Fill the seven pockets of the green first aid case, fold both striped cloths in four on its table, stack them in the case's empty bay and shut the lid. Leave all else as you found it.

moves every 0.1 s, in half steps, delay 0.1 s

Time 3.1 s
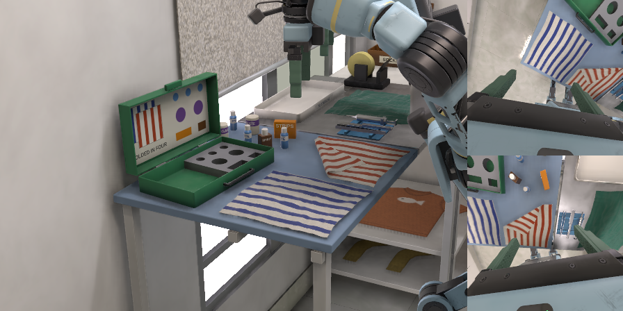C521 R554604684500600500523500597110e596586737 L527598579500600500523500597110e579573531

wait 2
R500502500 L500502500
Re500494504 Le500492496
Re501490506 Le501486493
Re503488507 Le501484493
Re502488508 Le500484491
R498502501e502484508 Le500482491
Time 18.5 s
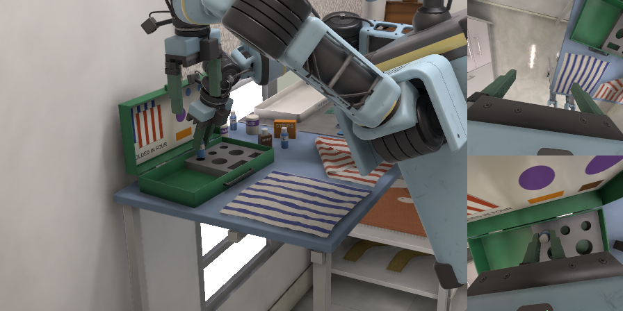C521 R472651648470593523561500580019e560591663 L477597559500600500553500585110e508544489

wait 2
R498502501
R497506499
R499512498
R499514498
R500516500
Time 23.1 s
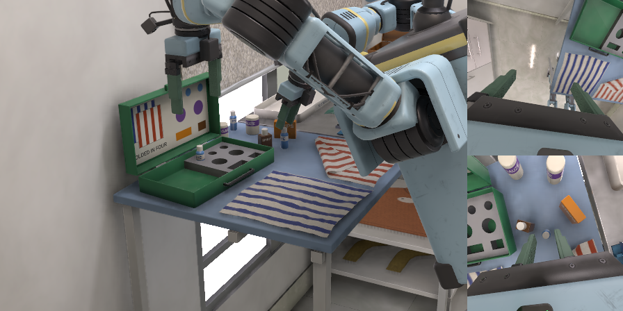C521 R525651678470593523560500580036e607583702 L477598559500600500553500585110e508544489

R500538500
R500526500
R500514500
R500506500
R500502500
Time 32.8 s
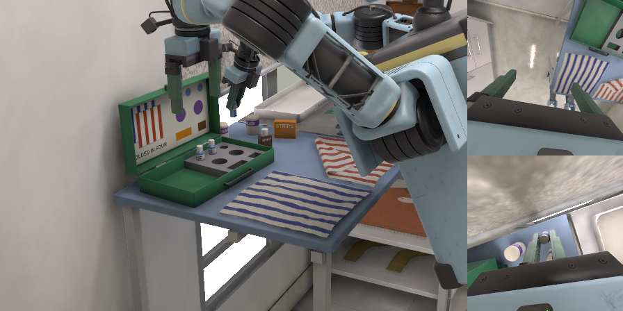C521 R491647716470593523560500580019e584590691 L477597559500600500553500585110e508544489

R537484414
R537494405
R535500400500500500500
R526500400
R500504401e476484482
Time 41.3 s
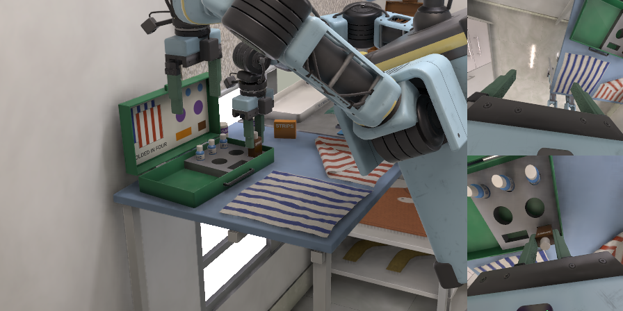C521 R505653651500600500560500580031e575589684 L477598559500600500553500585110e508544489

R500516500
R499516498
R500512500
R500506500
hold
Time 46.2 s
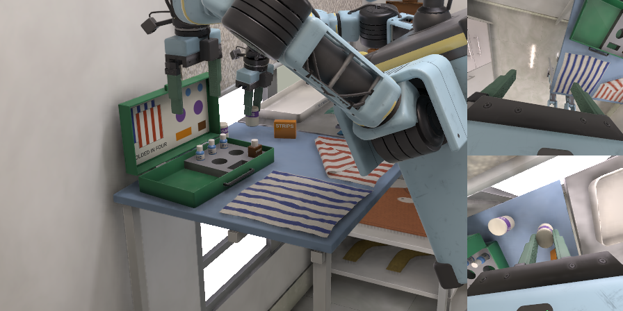C521 R505648708489599509560500580030e587592694 L477598559500600500553500585110e508544489

R499440456e500460496
R500464429
R501486409
R500496401
R497498400
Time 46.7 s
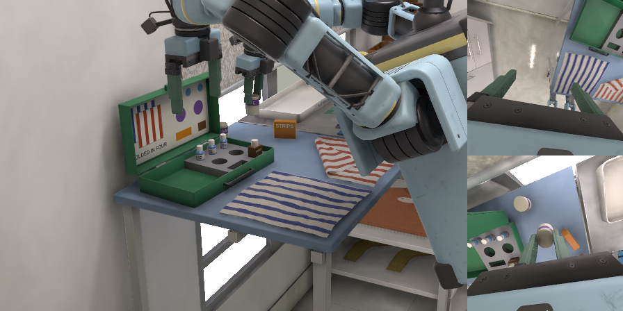C521 R505638690489599509560500580030e588583693 L477598559500600500553500585110e508544489

R491500400
R481502403
R468502407e454494462
R457502412e447494452
R444502418e442496441
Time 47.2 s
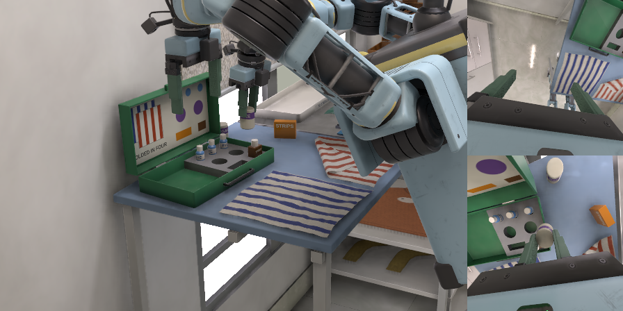C521 R500638663489599509560499580030e580581687 L477598559500600500553500585110e508544489

R437504426
R438510434
R445512444
R465528463
R483544483
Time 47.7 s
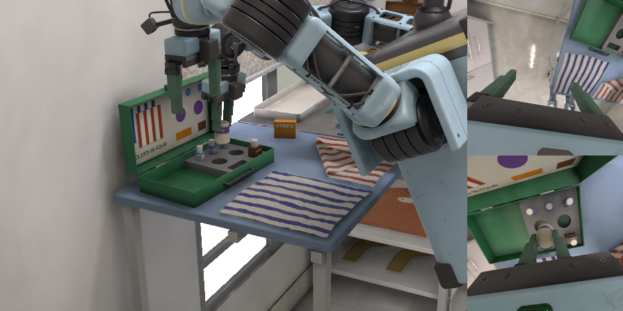C521 R485640644490599508560499580030e564583668 L477598559500600500553500585110e508544489

R494546496
R498536501
R500518500
hold
hold
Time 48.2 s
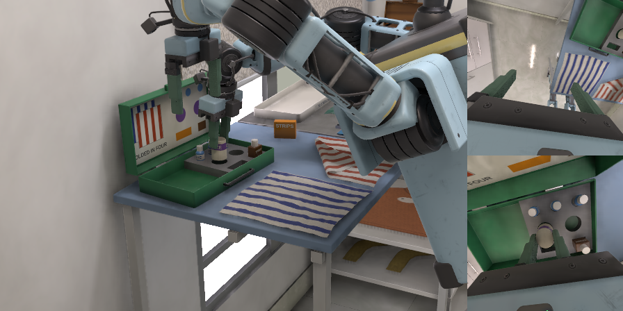C521 R483649643489599508560500580030e561588666 L477598559500600500553500585110e508544489

hold
hold
R498506501
R498512501
R500514500
R500514500
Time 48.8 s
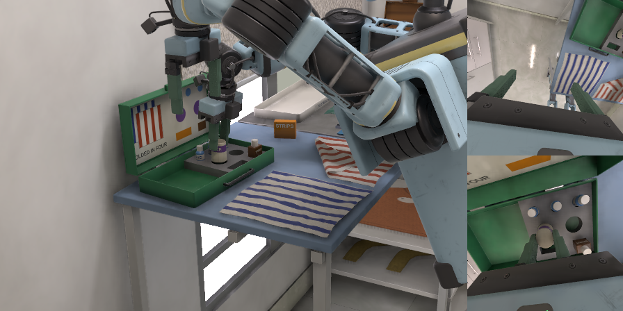C521 R483651643489599508560500580030e561589666 L477598559500600500553500585110e508544489

R500516500
R500516500
R500516500
R500518500
R500514500
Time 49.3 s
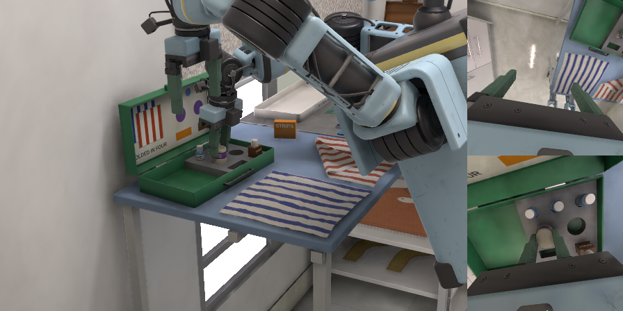C521 R483655643489599508560500580030e561591666 L477598559500600500553500585110e508544489

R500506500
hold
hold
R500500500500500500515
hold
hold
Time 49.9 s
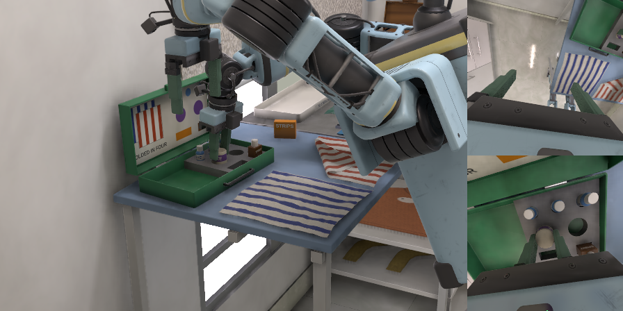C521 R483657643489599508560500580038e561592666 L477598559500600500553500585110e508544489

hold
R500492500
R500476500
R505456506
R512442516
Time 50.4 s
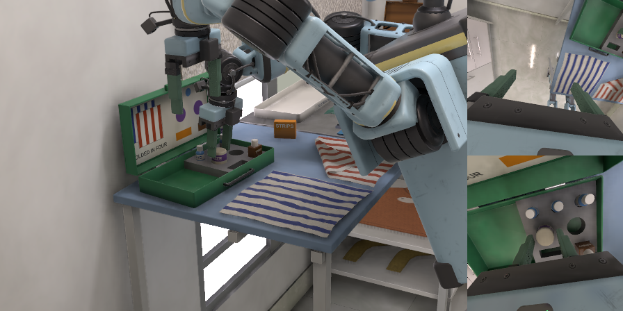C521 R483653644489599508560500580045e561591666 L477598559500600500553500585110e508544489

R526450532498512501533
R540474548496532500500
R550496560495544498500
R557508570494546496500
R562510575494546496500e556496558
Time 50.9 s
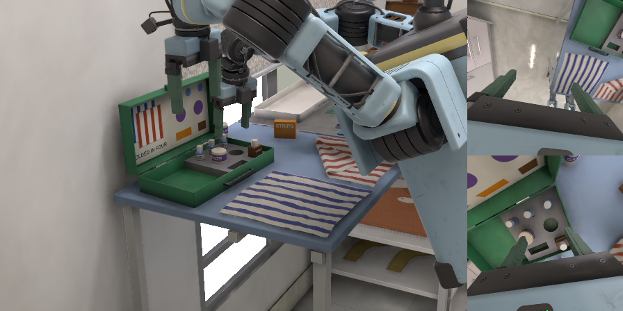C521 R493645656492599508578502563078e569585676 L477598559500600500553500585110e508544489

R564512576495546498500e559496556
R564510576495546498500e559498552
R562510577495544498500
R562510575495544498500
R562510575494546496500
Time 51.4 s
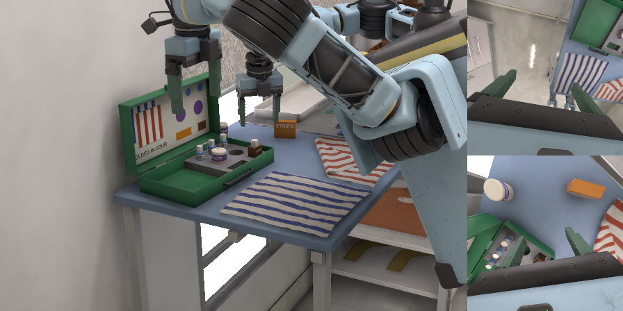C521 R510648677496600505597503523078e585585692 L477598559500600500553500585110e508544489

R560512571494544496500
R557510566496540497500
R548508555496532497500
R531504538497522499500
R517502523500514500500
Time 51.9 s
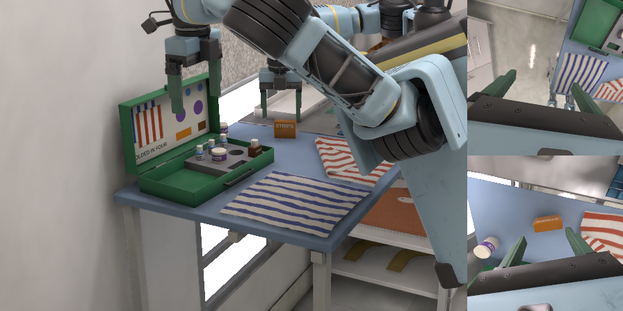C521 R525650695500600500599500487078e601587701 L478597559500600500553500585110e508544489

R506502508
R501500502500500500500
hold
hold
hold
R500516500499500498500e495500498
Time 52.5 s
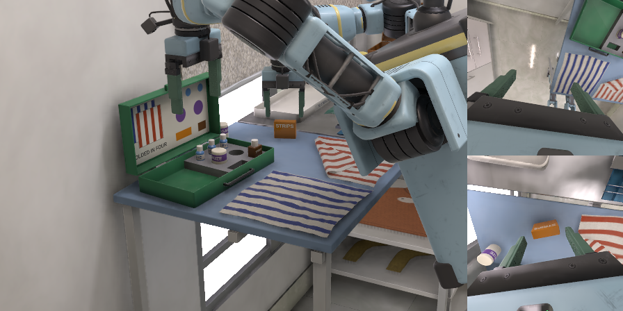C521 R526651697500600500598500483078e603588702 L477598559500600500553500585110e508544489

R502532499
R502536499
R500532500
R500520500
R500508500500500500479
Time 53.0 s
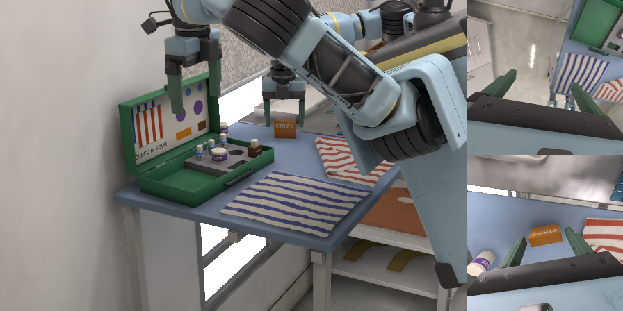C521 R526658697500600500598499483078e602590702 L477598559500600500553500585110e508544489

hold
hold
hold
R499498498500500500497
R499482498
R500462500
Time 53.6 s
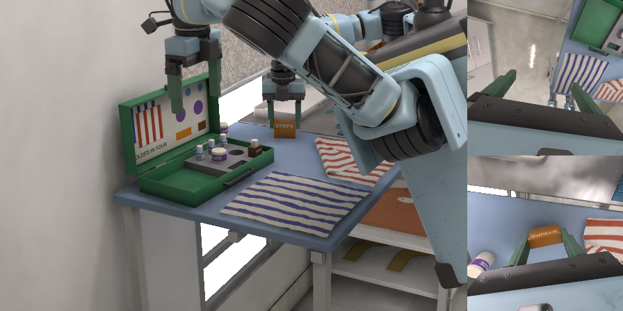C521 R526659697501600500598499483058e602591701 L477598559500600500553500585110e508544489

R500440500
R499424498
R491424485500496500500
R480438467500488500500
R467464443500472500500e462476480
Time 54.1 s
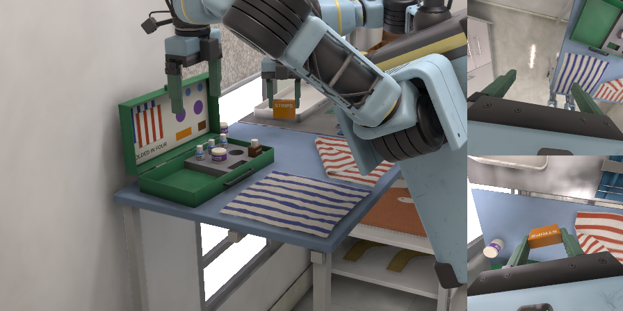C521 R526642696500600500599500484058e603584701 L478597559500600500553500585110e508544489

R457486423500456500500e451484475
R453498414500448500500e444494471
R450500411500448500500
R450502411500452500500
R451504408497452499500
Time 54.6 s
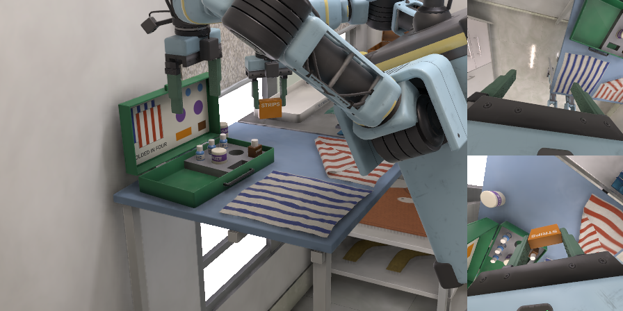C521 R515637675500600500597500523058e589580693 L477597559500600500553500585110e508544489

R451500408498452501500
R451502408500452500500
R450502411500452500500
R451502415500454500500
R461508430498460501500
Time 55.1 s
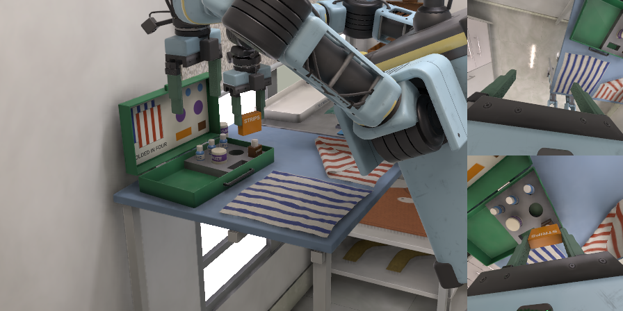C521 R501638649501600500576499565058e572582679 L477598559500600500553500585110e508544489

R474520448498470501500e470510463
R485538472501484502500e481512478
R492550488
R498548496
R502538499
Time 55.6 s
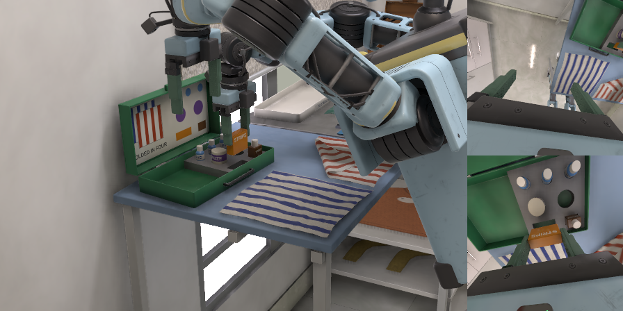C521 R494646637500600500559500581058e564586670 L477598559500600500553500585110e508544489

R500518500
R501506502
hold
R500500500
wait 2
R500502500
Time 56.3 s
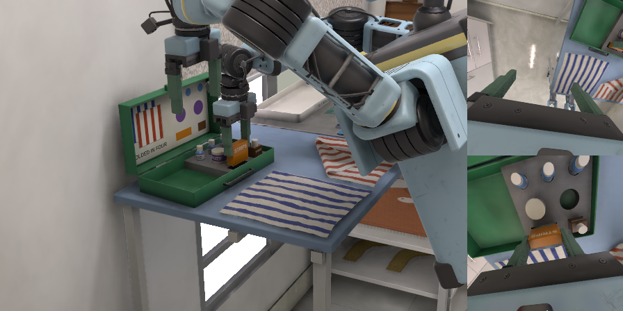C521 R495651637500600500559500580058e564589670 L477598559500600500553500585110e508544489

R500508500
R500512500
R499514498
R499516498
R500516500
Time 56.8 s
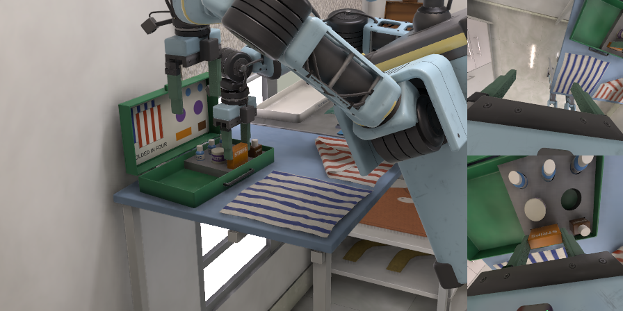C521 R494654637500600500559500580058e564590670 L477598559500600500553500585110e508544489

R502518499
R502518499
R500512500
R498506501
hold
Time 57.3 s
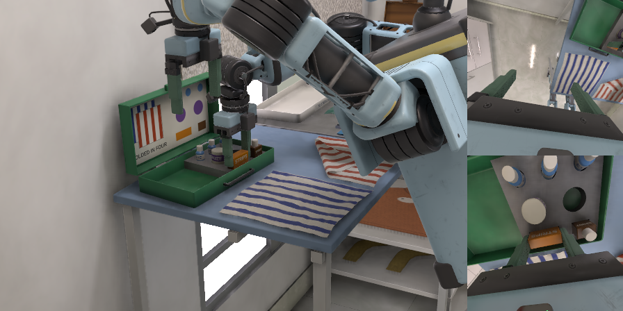C521 R495658637500600500559500580058e563593670 L477598559500600500553500585110e508544489

hold
R500500500500500500509
hold
hold
hold
R500496500
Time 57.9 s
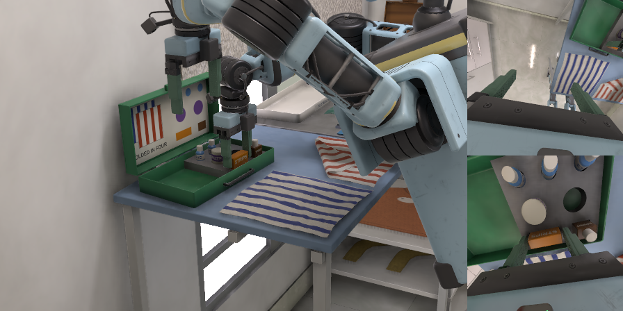C521 R494658637500600500559500580067e563593670 L477598559500600500553500585110e508544489

R500484500
R503466501
R512446503
R523438507501498502500
R539454513503486512500
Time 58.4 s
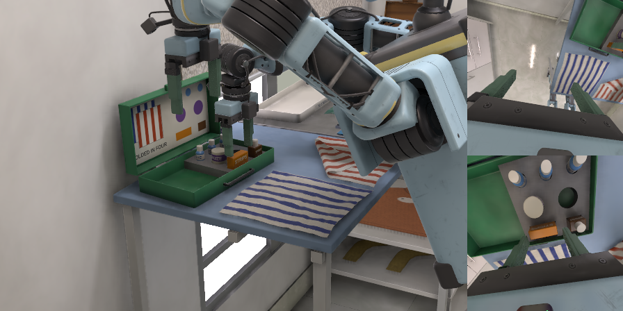C521 R496649637500600500559500581067e565589671 L477598559500600500553500585110e508544489

R554476517507474523500
R562492528510468531500
R563500545512464534488
R539508564511466532500e592502570
R502510579509470529500e577512552
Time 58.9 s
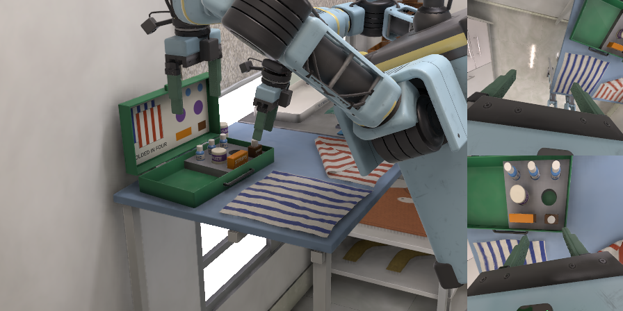C521 R511644646473596505535505594059e583583690 L478598559500600500553500585110e508544489

R470512587507474523500e554522535
R454514586506480517500
R449514584505484515500
R446510583505486515500
R445508581505486515500
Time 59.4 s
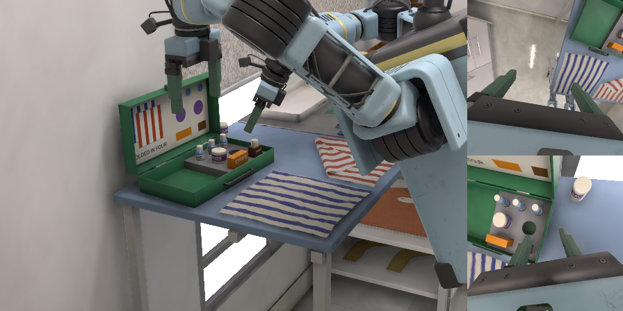C521 R501648670453588503514504599055e596589699 L477598559500600500553500585110e508544489

R442510580505486515500
R445510576504488514500
R452508571503488512500
R462506555504490509500
R475506536503494507500
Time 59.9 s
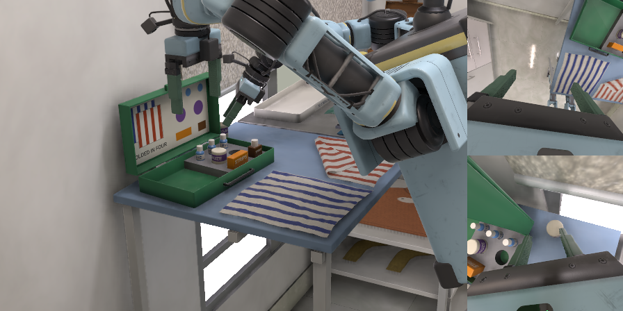C521 R486650691442582499501501600055e595596698 L477598559500600500553500585110e508544489

R486502518503496505500
hold
hold
R499500498
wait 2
R500512500
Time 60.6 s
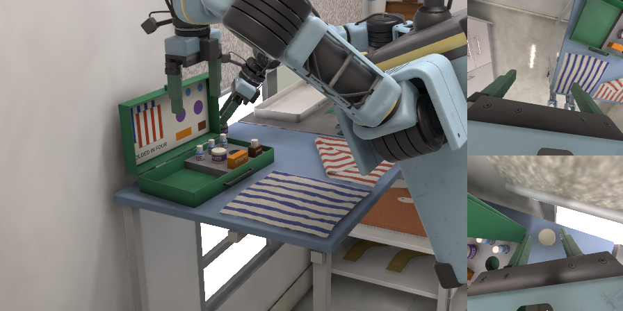C521 R483650694440580499498500600055e593598698 L477598559500600500553500585110e508544489

R499526503
R501530502
R500524500498502501475e497504499
R500518500
R500508500500500500500
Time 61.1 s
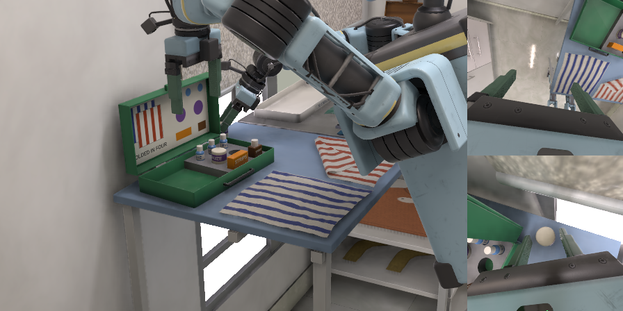C521 R483656694440580499499501600050e593600697 L477598559500600500553500585110e508544489

R500506500
R500504500500500500497
R501504502
R501500502
R500482500
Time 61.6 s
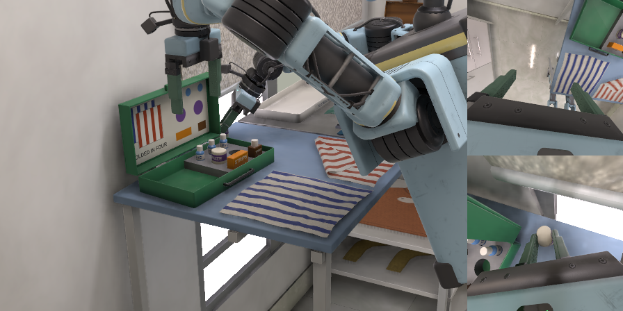C521 R483657694440580499499501600028e592601697 L477598559500600500553500585110e508544489

R500460500
R500438500
R501422497500500500503
R513422481500502500500
R528436460500506500500
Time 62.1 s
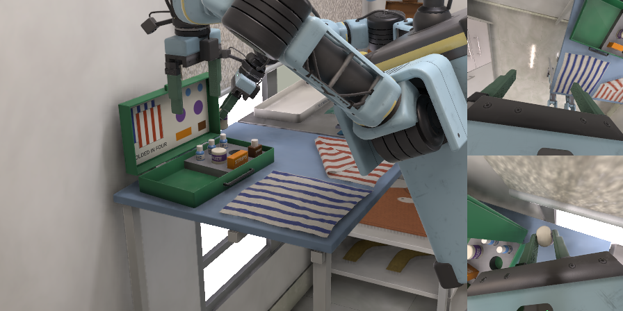C521 R483645694440580499499501600031e594595698 L477597559500600500553500585110e508544489

R545462439500510500497
R557486423500514500500
R560498417500516500500e526476508
R555498415500516500500e512476501
R540500411500522500500
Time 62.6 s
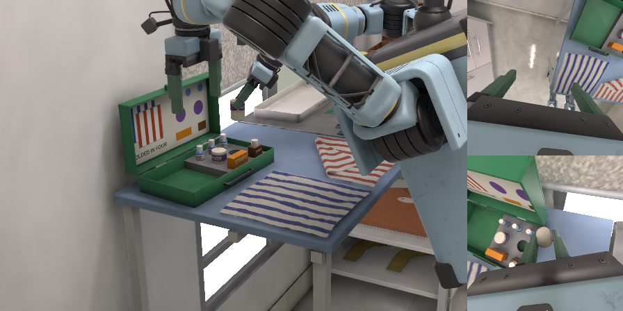C521 R496636677440580506510500600028e602587701 L478598559500600500553500585110e508544489

R520504411499528498500
R478510435499532498503
R445518464500532500500
R453538484500520500500
R478554495500506500497
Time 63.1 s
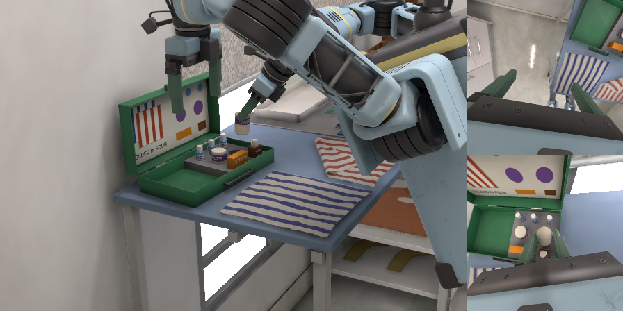C521 R496638658444580521535500594031e588584693 L477598559500600500553500585110e508544489

R496550500
R500538500
R500522500
hold
hold
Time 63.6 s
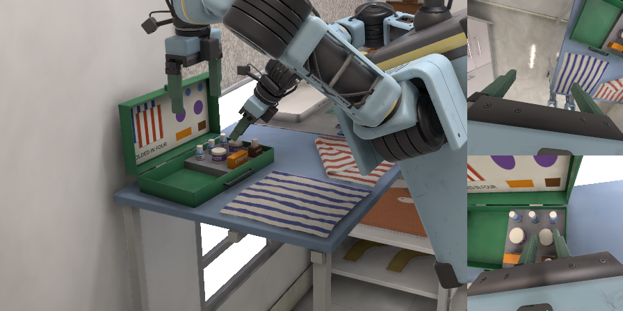C521 R494649657444580522537500593031e584591691 L478597559500600500553500585110e508544489

hold
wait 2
L498500496
R500500500500500500503 L498500490500498500500
L496498482
L494498474500496500500
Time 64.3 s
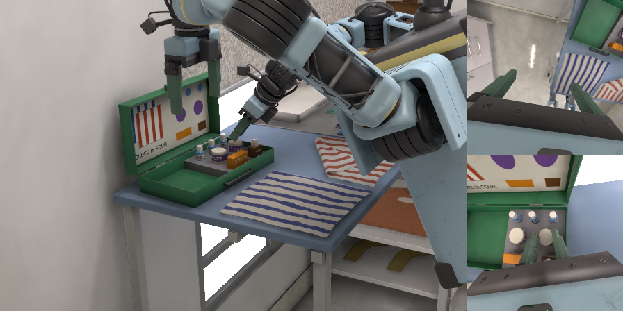C521 R494649657444580522537500593030e584591692 L477598558500600500553500585110e508545488

L492500468500494500500e513502476
L491500462500494500500e516502473
L492500455502494499500e516508464
R500498500 L492502451502494499500e516512459
L494506445502492499500e517516457
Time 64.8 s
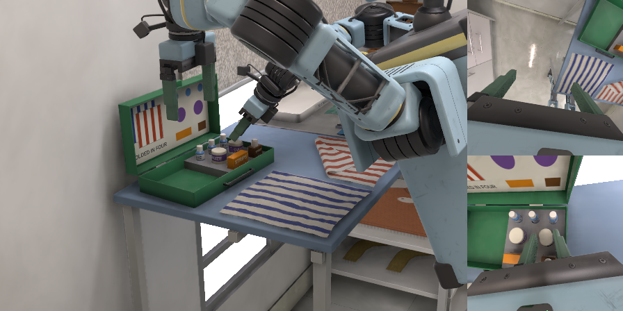C521 R494649657444580522537500593031e584591692 L475597549501600501549499587110e511546480

L495510443501492497500e518520454
L500512443503494496500e518524454
L502516444505494496500e519528451
L504522443506494493500e519534451
L508528446506496493500e517540452
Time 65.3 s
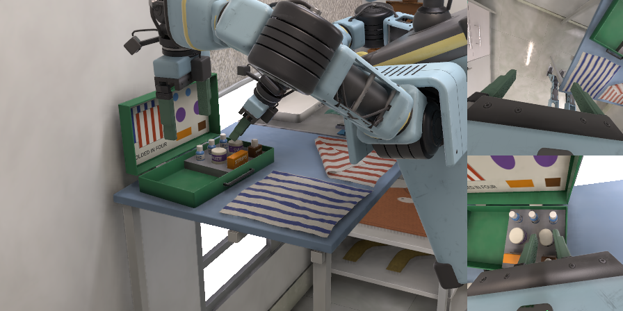C521 R494649657444580522537500593031e584591692 L475600533503600504543495590110e516552467

L512534450507500490500e514548454
L516536459508502489500e513552456
L518542467508504489500e508558461
L519544475510506489500e504562467
Re500494500 L521548488513510490500e501564473
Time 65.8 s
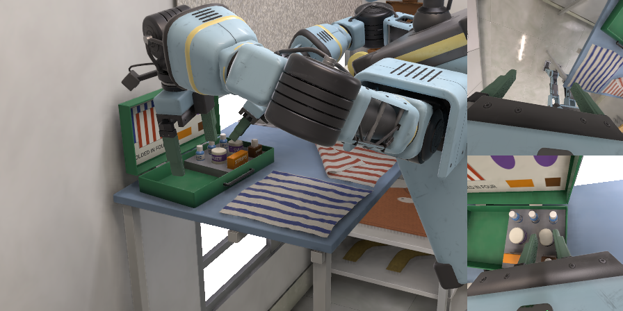C521 R494649657444580522537500593031e584591692 L479610521512599512542484589110e520567455

L522548501513514490500e496568478
L521546512514518491500e488568488
L520546524516520492500e484572494
L520542537517524494500e474576506
L518536549518528496500e467572515
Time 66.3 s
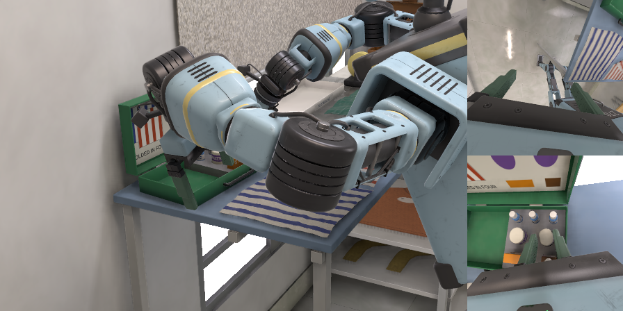C521 R494649657444580522537500593031e584590691 L485623522523594523552468579110e518586450

L518532558519532498500e463568524
L517524565519534502500e460560532
L520516572518536505500e456548543
L525514577516538506500e454542548
L526508579514540507500e451532556
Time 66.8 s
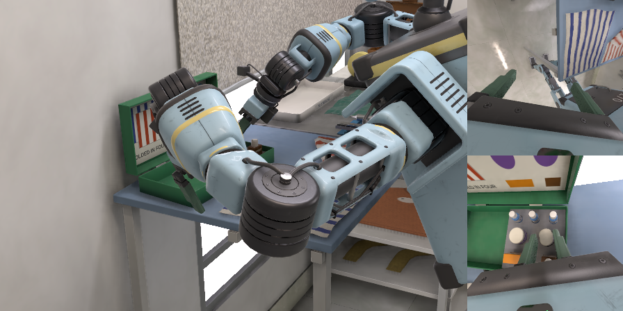C521 R494649657444580522537500593031e584590691 L490631539532590530573456552110e508604458

L527504576513540509500e452522562
L530498574511540510500e455512563
L533496571509540514500e456502567
L534494568507540514500e459494568
L536492563505540515500e462484566
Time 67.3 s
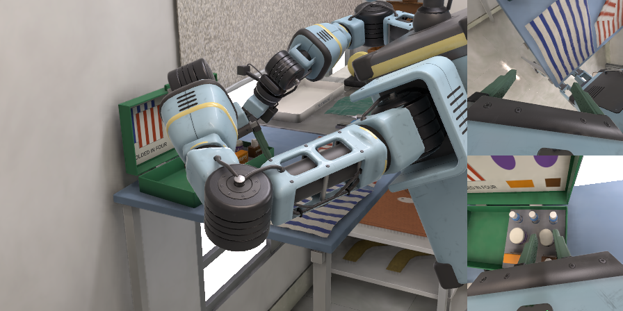C521 R494649657444580522537500593031e584590691 L498632560535590526591461515110e494609475

L535492556503540516500e466478564
L534492548501538517500e471474565
L531492543500536518500e476468562
L529494539498534519500e480466560
L527494534498530519500e485460553
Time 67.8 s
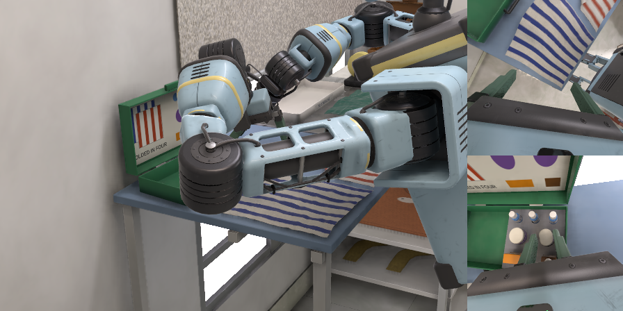C521 R494649657444580522537500593031e584590691 L507630575528595516595476479110e485602493

L523496527498528519500e490460549
L519496522498526519500e494460543
L517498518495524518500e495462542
L514496516494522516500e498460538
L512498512495518513500e501468535
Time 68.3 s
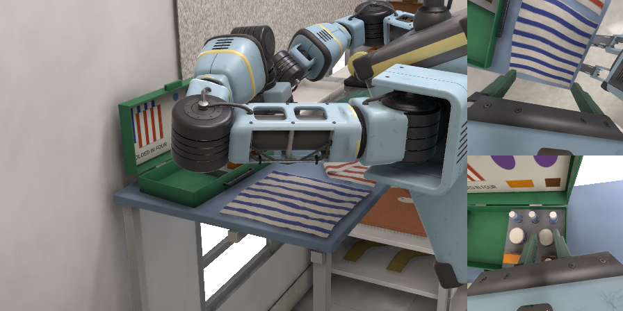C521 R494649657444580522537500593031e584590691 L513629583513599507588491454110e482591507

L510498511497514512500e502472528
L508500507496512511500e503474525
L505498506495512509500e501476517
L504498503496508506500e502484514
L501498502498506505500
